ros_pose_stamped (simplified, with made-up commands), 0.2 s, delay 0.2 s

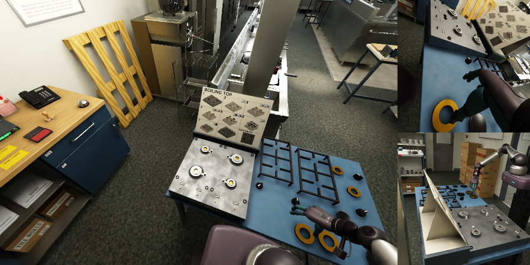R 328 -213 94, 1 0 -100, 59 81 1, 96, tips 15 -9 124, 23 102 125, 6 102 126, -10 40 66, -21 39 60. Base. Camera 14 179 886, 62 23 -75, 35 -94 0
pose: {position: {x: 0.3277, y: -0.2129, z: 0.0936}, orientation: {x: 0.312, y: 0.950, z: 0.002, w: 0.002}}
gripper: {position: 0.0955}
thumb: {thumb_x: 0.0154, thumb_y: -0.0087, thumb_z: 0.1241}
index: {index_x: 0.0234, index_y: 0.1017, index_z: 0.1255}
middle: {middle_x: 0.0062, middle_y: 0.1020, middle_z: 0.1255}
ring: {ring_x: -0.0100, ring_y: 0.0401, ring_z: 0.0657}
little: {little_x: -0.0214, little_y: 0.0386, little_z: 0.0598}
base: {forward: 0.0000, left: 0.0000, turn_left: 0.000}

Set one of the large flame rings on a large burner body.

pose: {position: {x: 0.3094, y: -0.2543, z: 0.0415}, orientation: {x: 0.340, y: 0.940, z: 0.002, w: -0.001}}
gripper: {position: 0.0950}
thumb: {thumb_x: 0.0156, thumb_y: -0.0085, thumb_z: 0.1245}
index: {index_x: 0.0234, index_y: 0.1016, index_z: 0.1255}
middle: {middle_x: 0.0062, middle_y: 0.1018, middle_z: 0.1255}
ring: {ring_x: -0.0101, ring_y: 0.0400, ring_z: 0.0658}
little: {little_x: -0.0212, little_y: 0.0386, little_z: 0.0600}
